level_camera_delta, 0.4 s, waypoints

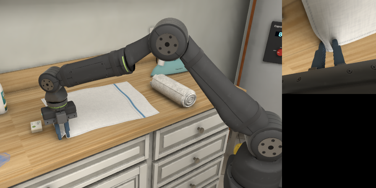R -276 582 791, 3 100 1, 89 -3 45, 18. Camera 595, 1 46 89, 100 -1 0

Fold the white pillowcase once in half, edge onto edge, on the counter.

R514503507500500500485
